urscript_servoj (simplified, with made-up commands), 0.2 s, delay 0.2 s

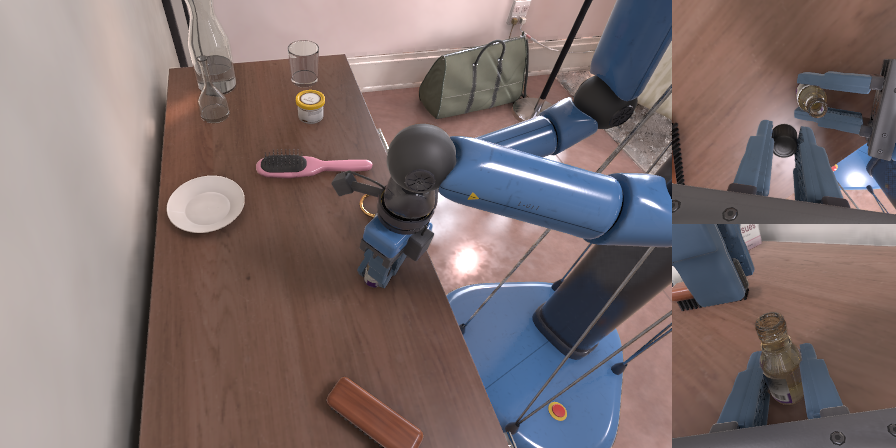R joints 17 -16 93 74 -40 94, 502 -203 828, 86 37 -34, 40 -92 0, 30. L joints -41 37 64 0 -97 148, 516 -170 905, 5 -5 -100, -96 -29 -3, 23. Torso joints 705. Camera 780 81 1440, -36 -52 -78, -84 54 3
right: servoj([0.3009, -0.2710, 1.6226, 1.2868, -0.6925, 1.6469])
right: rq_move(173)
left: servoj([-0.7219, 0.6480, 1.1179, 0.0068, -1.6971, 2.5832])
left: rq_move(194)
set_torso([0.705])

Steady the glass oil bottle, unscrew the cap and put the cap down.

right: servoj([0.2999, -0.2690, 1.6183, 1.2868, -0.6907, 1.6460])
right: rq_move(255)
left: servoj([-0.6273, 0.5348, 1.2646, 0.0048, -1.6399, 2.7666])
left: rq_move(255)
